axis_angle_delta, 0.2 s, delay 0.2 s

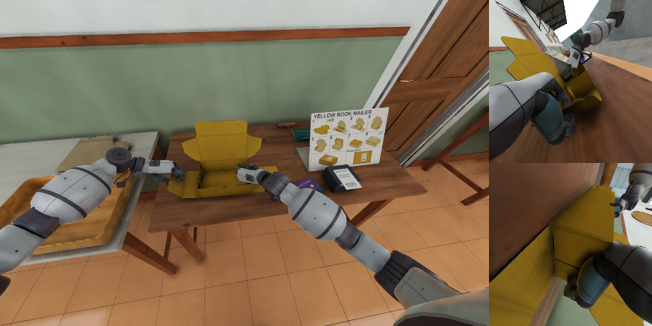R 744 -110 828, 92 -15 -36, 14 99 -6, 0, tips 25 44 132, 28 63 134, 8 59 84. L 698 228 827, 3 -35 -94, -8 93 -35, 0, tips 24 -44 132, 29 -64 132, 8 -59 83. Base. Head -9 47. Camera 184 -11 1461, 67 -10 -73, -15 -99 0

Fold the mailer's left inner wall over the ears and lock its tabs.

right position: 0.1 0.0 -0.6; rotation: 0.10 -0.99 0.01 2.5; thumb: 0.2 1.9 -1.0; index: 0.3 -1.6 -1.1; middle: 0.0 -0.1 -0.1
left position: 0.0 -3.7 3.6; rotation: 1.00 0.09 0.01 19.5; thumb: 0.3 -2.1 -1.0; index: 0.2 1.2 -0.8; middle: 0.0 0.1 -0.2
base: 0.0 0.0 0.0
